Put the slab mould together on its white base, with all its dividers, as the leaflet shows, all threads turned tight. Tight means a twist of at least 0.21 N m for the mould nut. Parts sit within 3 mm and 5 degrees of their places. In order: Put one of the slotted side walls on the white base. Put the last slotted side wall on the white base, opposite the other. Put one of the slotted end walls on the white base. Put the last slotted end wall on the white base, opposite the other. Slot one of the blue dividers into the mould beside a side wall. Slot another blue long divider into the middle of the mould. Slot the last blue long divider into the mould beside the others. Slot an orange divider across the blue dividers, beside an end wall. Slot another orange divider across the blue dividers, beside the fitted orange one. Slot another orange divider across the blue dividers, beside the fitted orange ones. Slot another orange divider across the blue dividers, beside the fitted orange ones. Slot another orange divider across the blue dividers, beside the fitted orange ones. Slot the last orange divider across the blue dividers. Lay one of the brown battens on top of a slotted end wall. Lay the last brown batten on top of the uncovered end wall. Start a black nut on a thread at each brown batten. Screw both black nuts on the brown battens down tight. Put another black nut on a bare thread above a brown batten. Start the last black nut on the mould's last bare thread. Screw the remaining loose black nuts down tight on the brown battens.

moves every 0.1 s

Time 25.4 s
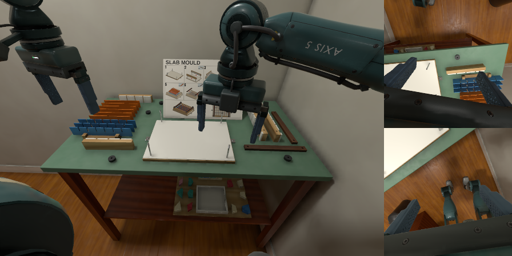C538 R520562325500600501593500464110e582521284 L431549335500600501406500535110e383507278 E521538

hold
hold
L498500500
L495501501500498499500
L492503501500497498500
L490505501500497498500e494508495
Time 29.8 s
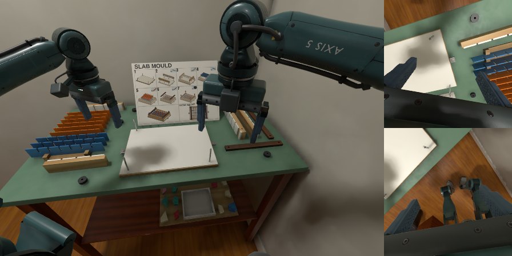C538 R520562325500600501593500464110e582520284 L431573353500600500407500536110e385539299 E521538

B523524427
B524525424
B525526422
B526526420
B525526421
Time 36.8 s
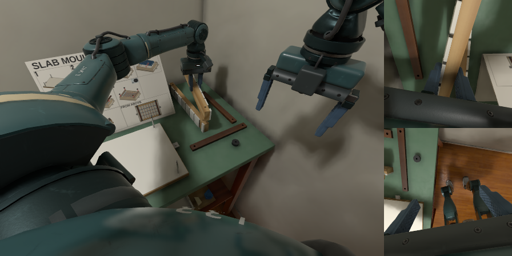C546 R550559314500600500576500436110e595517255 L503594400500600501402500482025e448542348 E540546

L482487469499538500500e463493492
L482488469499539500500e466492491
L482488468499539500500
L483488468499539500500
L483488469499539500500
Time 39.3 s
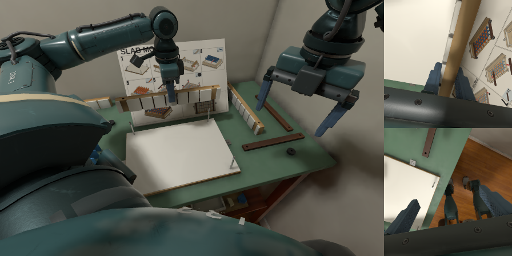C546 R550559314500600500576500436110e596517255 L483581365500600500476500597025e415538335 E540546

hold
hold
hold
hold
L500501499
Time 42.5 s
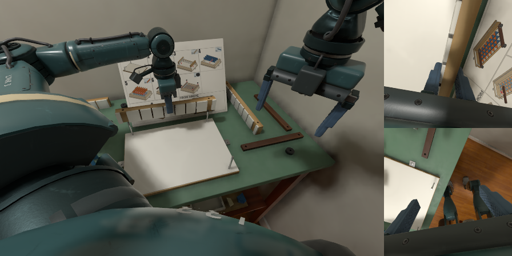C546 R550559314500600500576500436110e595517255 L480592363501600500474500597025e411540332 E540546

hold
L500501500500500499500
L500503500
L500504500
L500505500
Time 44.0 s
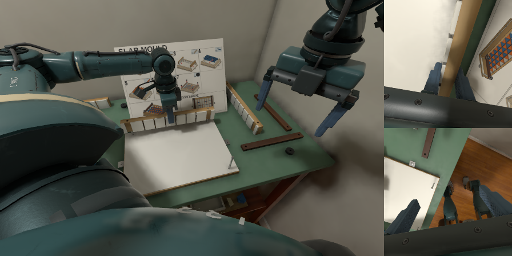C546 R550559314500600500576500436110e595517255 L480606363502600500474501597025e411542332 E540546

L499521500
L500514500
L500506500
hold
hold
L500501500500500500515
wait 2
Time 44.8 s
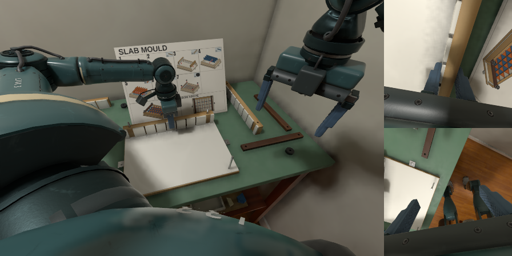C546 R550559314500600501576500436110e595517255 L480611364502600500474500597025e412543333 E540546

hold
hold
hold
hold
hold
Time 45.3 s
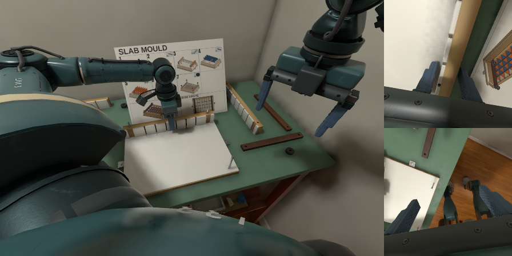C546 R550559314500600501576500436110e595517255 L480611364502600500474500597040e412543333 E540546

L500497500
L500484500
L501471501500498500500
L507467507500488501500
L514471515500478501500
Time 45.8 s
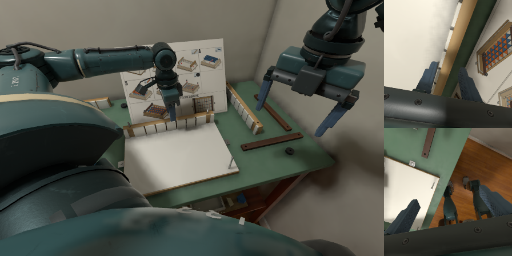C546 R550559314500600501576500436110e596517255 L482599366502600501463500593040e412542333 E540546

L518479519500472501500e521496516
L519485521500469501500
L519488520500469501500
L519490519500471500500
L516492516500476500500
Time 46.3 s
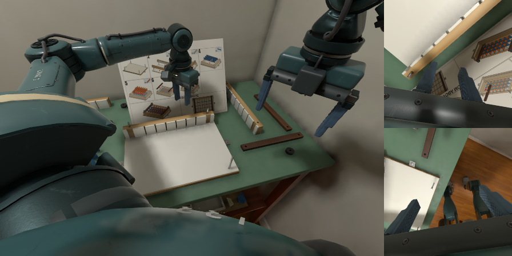C546 R550559314500600501576500436110e595517255 L492592376500600500419500559040e425541341 E540546

L511494512500482500500
L505497506500491500500
L502499502
hold
hold
B501499495
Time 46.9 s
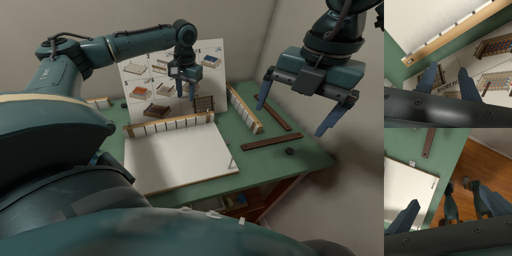C546 R550559314500600501576500436110e595517255 L494590379500600500413500549040e429541343 E540546

B505497481
B509495464
B513493449
B515492442
B514492443
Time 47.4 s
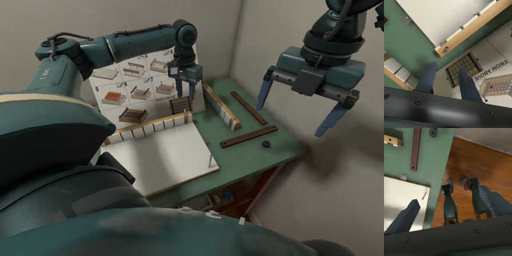C546 R550559314500600501576500435110e595517255 L494590379500600500413500550040e429541343 E540546

B511493453
B507495469
hold
hold
L499501501500498500500 B500500500
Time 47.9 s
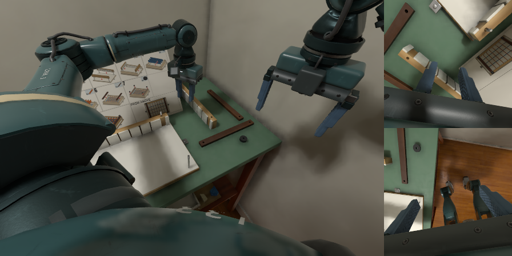C546 R550559314500600501576500436110e595517255 L494590379500600500413500549040e429541343 E540546

L503504508500491500500
L507507517500482500500
L508510524500474500500
L508513528500469500500
L509514529500468500500
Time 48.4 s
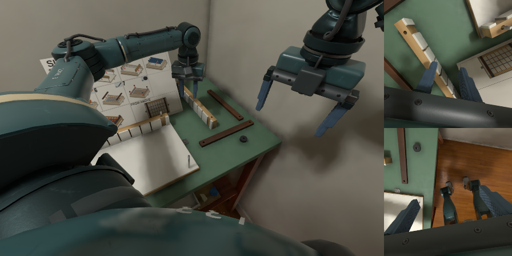C546 R550559314500600501576500436110e596517255 L497595388500600499401500515040e436543346 E540546

L510513530501468500500
L510512530501468500500
L509512527501470500500
L507510522501475500500e525500505
L505507516501482500500
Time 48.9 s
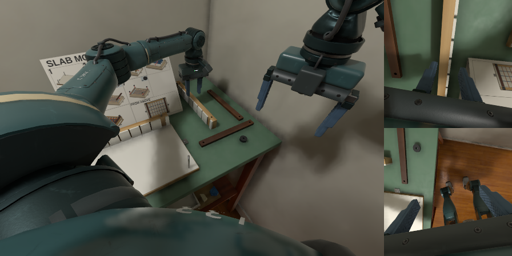C546 R550559314500600501576500436110e595517255 L502601403500600500409500460040e451545348 E540546

L503503509501491500500
L501502503500497500500
hold
hold
L497509500
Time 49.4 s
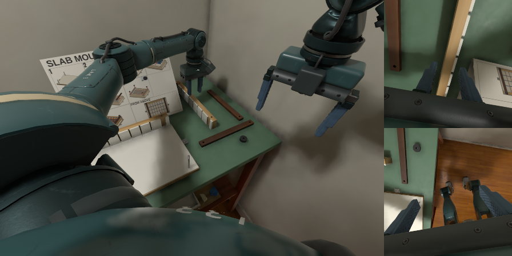C546 R550559314500600501576500436110e595517255 L503602405500600500412500452040e454545349 E540546

L495518501
L496520501
L498519500
L500518499
L500516500
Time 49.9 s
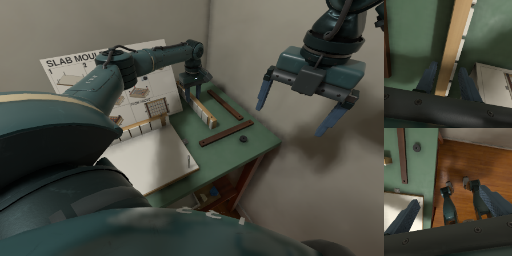C546 R550559314500600501576500436110e595517255 L501612406500600500412500452040e453549348 E540546

L500509500
L500503500
hold
L500500500500499500460
hold
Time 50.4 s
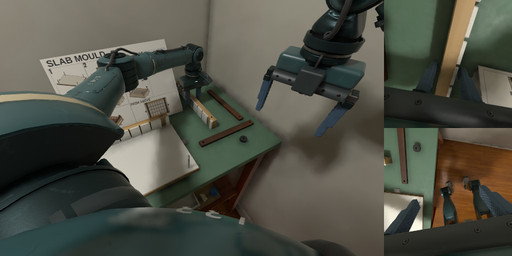C546 R550559314500600501576500436110e595517255 L501614406500600500413500451036e454550348 E540546

hold
hold
hold
hold
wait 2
R510507488500500500460 L503485489500507500500
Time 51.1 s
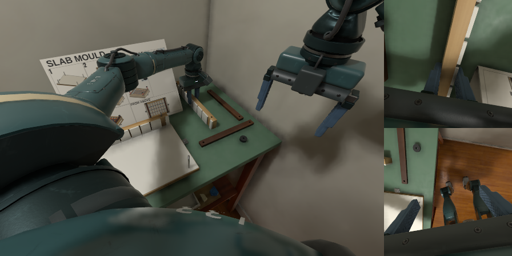C546 R551559314500600501577500436110e595517255 L502614405500600500412500452025e454550348 E540546

R520515475500500500460 L507471476500514500500
R527520465500500500460 L512463463501521500500
R528521463500500500460 L515463454500527500500
R525519468499500500460 L515465451499529500500e484485498
R519514476499500500460 L515465450499529500500
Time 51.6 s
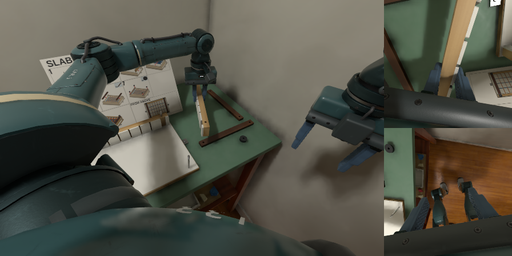C546 R564569297500600500576500436068e611523240 L508596383500600501400500495025e443544347 E540546

R510508487499500500468 L515466449499530500500
L515467450499529500500
L513472459499524500500
R500500500500500500500 L510478469499518500500
L506488483499510500500
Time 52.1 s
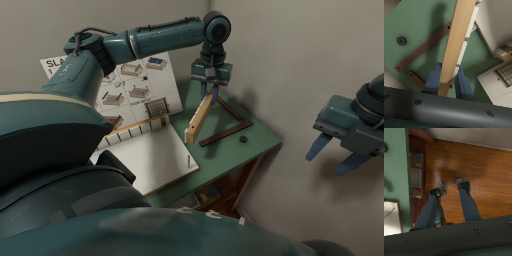C546 R566571295500600500576500436040e613525237 L514582362500600500407500538025e442540347 E540546

L502495494
hold
hold
B499500501
B493504507
B481510519
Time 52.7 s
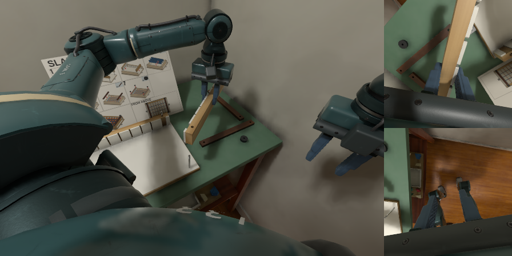C546 R566571295500600500576500436040e612525237 L514582361500600500408500539025e441539347 E540546

B467517532
R496498499 B455522543
B449525549
B449525549
B453522545
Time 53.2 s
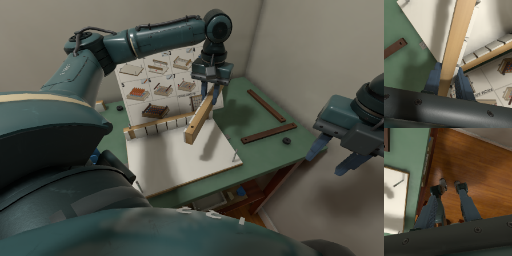C546 R566570295500600500577500436040e614525237 L515582361500600500408500538025e442539347 E540546

B461519538
B473513526
B487507513
hold
hold
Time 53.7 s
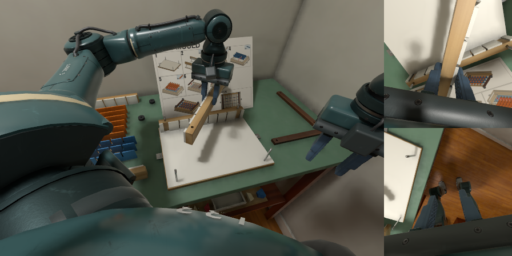C546 R566571295501600500576500436040e613525237 L515582361500600500408500539025e442539347 E540546

hold
L499499500
hold
hold
L503501485500509500500
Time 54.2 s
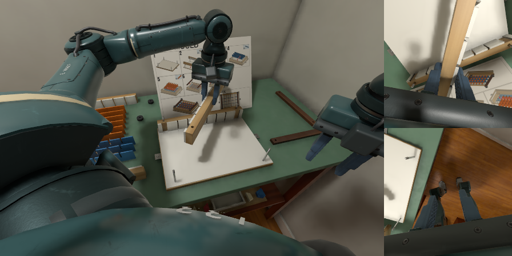C546 R566571295500600500576500436040e613525237 L515582361500600500408500539025e442539347 E540546

L506503469500519500500
L509504456500525500500
L511505451499529500500
L511506448499531500500
L511506448500530500500
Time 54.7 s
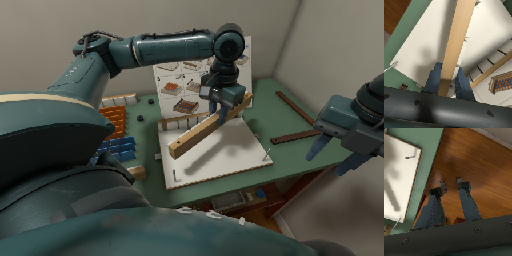C546 R566571295500600500576500436040e613525237 L519585338500600500436500577025e446541348 E540546

L510506450500529500500
L509507454499527500500e524501502
L507511467499520500500
L504513480500512500500
L502509491500506500500
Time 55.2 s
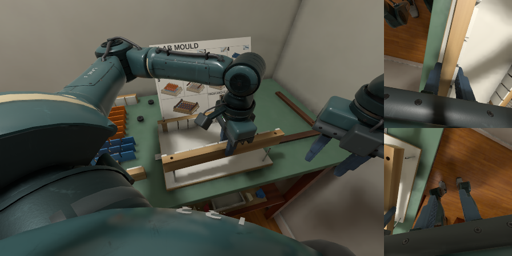C546 R566571295500600500577500436040e613525237 L524591318499600500473499596025e456544349 E540546

L501502498
L500499500
hold
hold
L500501501
L500504502
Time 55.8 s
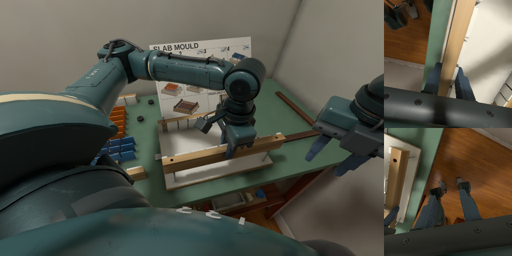C546 R566571295500600500576500436040e613525237 L524592318499600500474499597025e457545349 E540546

L500505501
L500505500
L500506500
L500506500
L500504500
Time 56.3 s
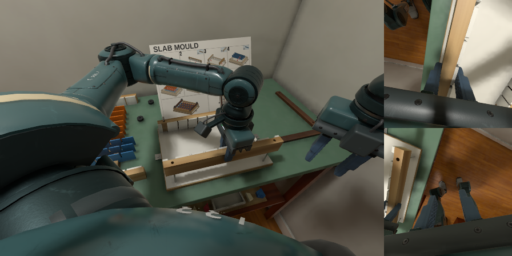C546 R566571295500600500576500436040e613525237 L524596318499600500474499597025e456546349 E540546

hold
hold
hold
L500511499
L500524499
L500529499
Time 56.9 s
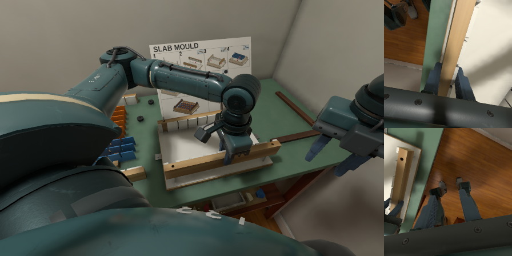C546 R566571295500600500576500436040e613525237 L524601318499600500474499597025e456549349 E540546

L500527499
L500520499
L500514499
L500507499
hold
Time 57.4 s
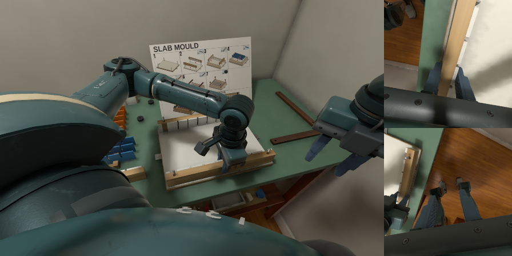C546 R566571295500600500576500436040e613525237 L524611318500600501474499597025e456554348 E540546

hold
L500501499500500500515
hold
hold
hold
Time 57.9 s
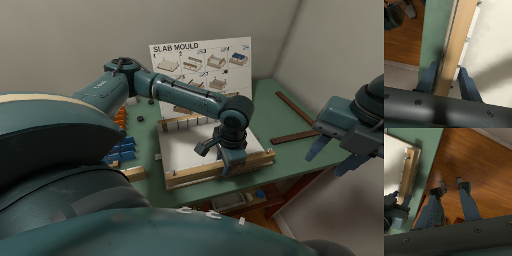C546 R566571295500600500576500436040e613525237 L524612317500600501474499597040e456554348 E540546

L500489501
L500470501e501483503
L494460509
L482462522
L471474536
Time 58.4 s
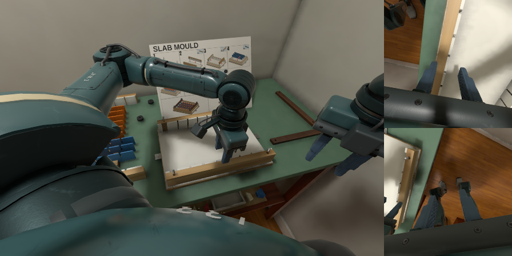C546 R566571295500600500576500436040e613525237 L521597322500600501474499597040e451546349 E540546

L464489545
L462498549500499500500
L460500550
L460501551
L460501550500500501500
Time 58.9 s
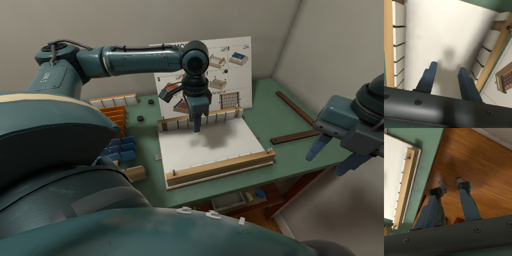C546 R566571295500600500576500436040e613525237 L500594348500600500473500596040e425543341 E540546

L458500549
L457500547
L454500544
L452500540
L449500536
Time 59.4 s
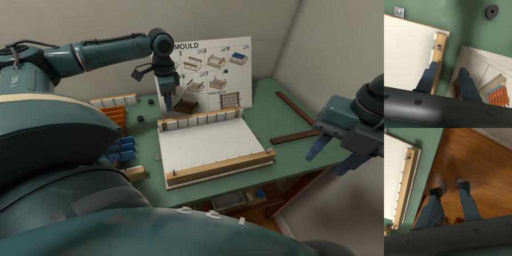C546 R566571295500600500576500436040e613525237 L476594372500600499473500596040e412541333 E540546

L446500533
L444500530501499500500
L443500528
L443500527
L443500527
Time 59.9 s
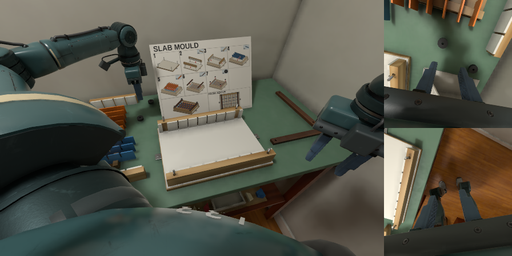C546 R566571295500600500576500436040e613525237 L445594388501600500472500596040e404539326 E540546

L442500528
L443500527
L447503525500500501500
L454508522
L466515516
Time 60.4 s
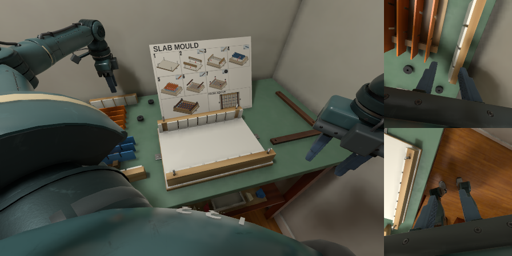C546 R566571295500600500576500436040e613525237 L415595402500600500472500596040e406540328 E540546

L482523509500500500500
L494521504
L499511502
hold
hold
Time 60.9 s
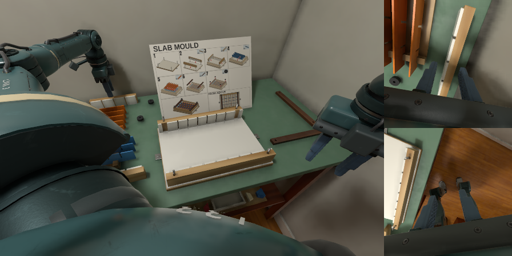C546 R566571295500600500576500436040e613525237 L410603405501600500472500596040e409542330 E540546

hold
hold
L501500500
L502500500
hold
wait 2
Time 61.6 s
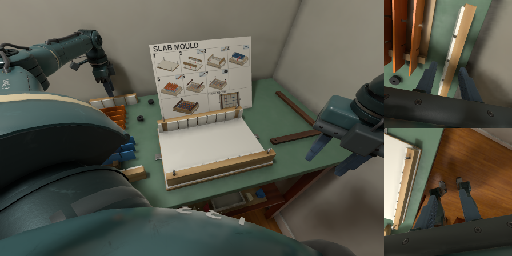C546 R566571295500600500576500436040e613525237 L411603405500600500472500596040e409542330 E540546

L498509500500501500510
L497518499500502500500
L497521499
L498519500
L499517500
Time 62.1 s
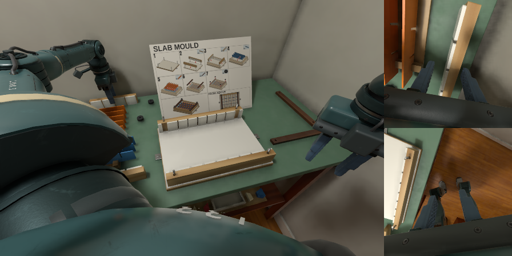C546 R566571295500600500576500436040e613525237 L410612405500600500474500596050e409544331 E540546

L500516500
L500510500
hold
hold
L500500500500500500460
L500500500500500500460
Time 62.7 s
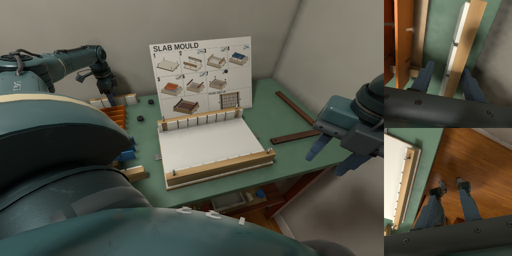C546 R566571295500600500576500436040e613525237 L410615405500600500474500596047e410545331 E540546

L500500500500500500460
L500500499500500500462
hold
L500500500
hold
hold
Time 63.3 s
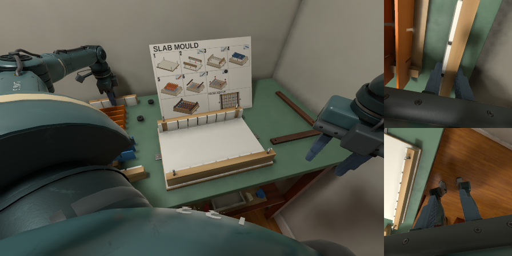C546 R566571295500600500576500436040e613525237 L410615404500600500474500596023e410545331 E540546

L500480501
L501459501
L501444500
L504441498500501500500
L519451491500508500500
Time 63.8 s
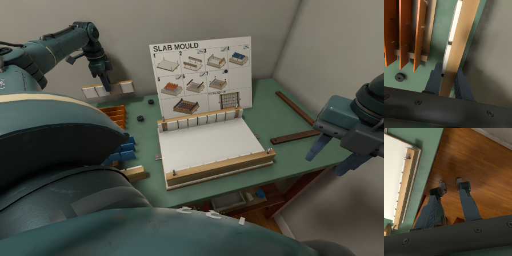C546 R566571295500600500576500436040e613525237 L411594404500600500474500597023e408541329 E540546

L536467483500515500500
L549484477500519500500
L556495473500522500500
L558501471499523500500
L558501472499523499500
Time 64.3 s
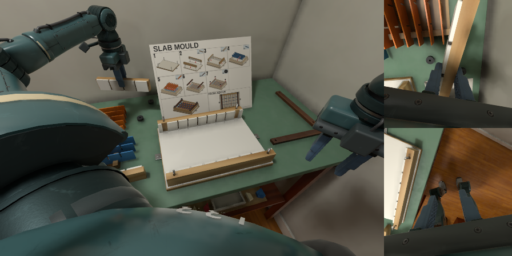C546 R566571295500600500576500436040e613525237 L436585392499600501509499600023e403538325 E540546

L559501472499523499500
L559501472499523499500
L559501472499523500500
L558501472499523500500
L558501472499523499500e522504519
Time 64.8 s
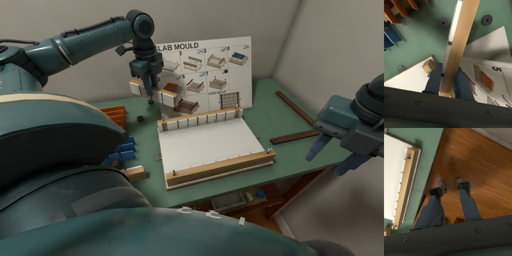C546 R566571295500600500576500436040e613525237 L467585377499600500550500587023e409541331 E540546

L558500472499523499500e527503521
L558500472500523499500
L558500472500523500500
L557500473500522500500
L558500473500522499500
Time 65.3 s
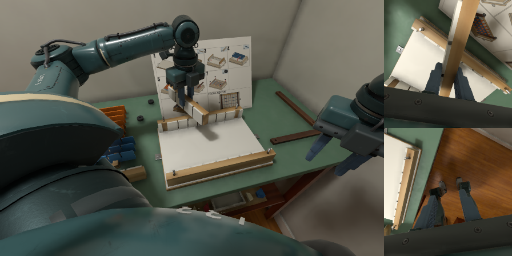C546 R566571295500600500576500436040e613525237 L498585362499600501582500558023e428544342 E540546

L559500475500521499500
L559499478500519500500e553503514
L560500484500516500500e557498511
L561500490500512499500e559499506
L561500497500507499500e560500501
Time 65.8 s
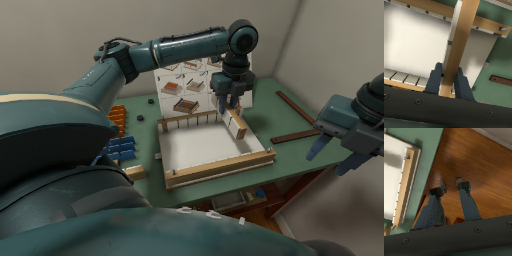C546 R566570295500600500576500436040e613525237 L531585352499600501596500528023e458545349 E540546

L558502503
L545512505500500500500
L530520505
L514527503
L504527502
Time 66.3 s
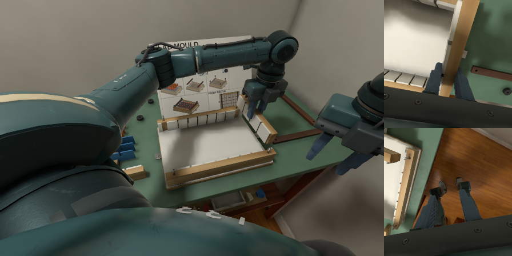C546 R566570295500600500576500436040e613524237 L552592353499600501597501525023e479548346 E540546

L500516501
L499505501
L499500500
hold
hold
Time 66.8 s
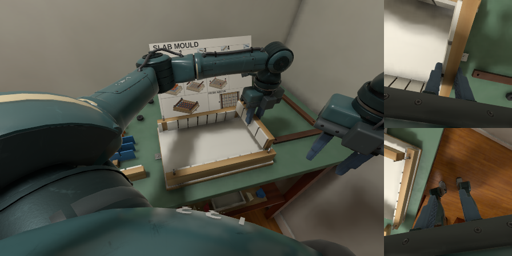C546 R566570295500600500576500436040e613524237 L552597354500600501597500526023e478550346 E540546

L499501501
L499503501
L500505501500500499500
L500506500
L500506500
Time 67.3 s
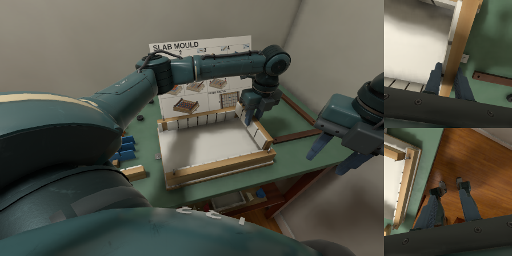C546 R566570295500600500576500436040e613524237 L552599354500600501597499526023e478551346 E540546

L500506500
L500504500
hold
hold
L500508500
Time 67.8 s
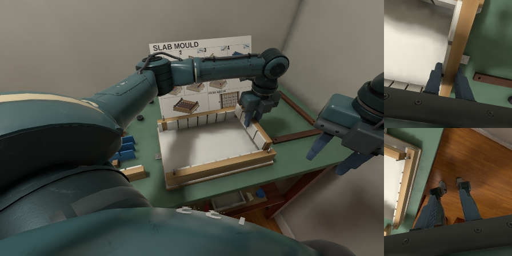C546 R566570295500600500576500436040e613524237 L552601354501600501597499526023e477552346 E540546

L500517500
L500520500
L501517500
L501512500
L500507500
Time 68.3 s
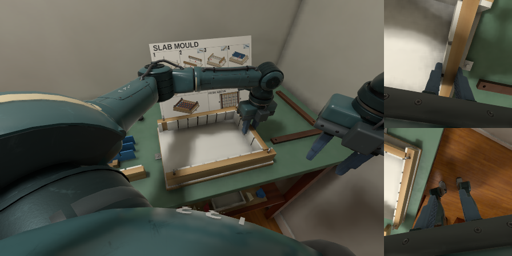C546 R566570295500600500576500436040e613524237 L552610354500600501597499526023e478556345 E540546

L500503500
hold
hold
L500502500500500500516
hold
hold
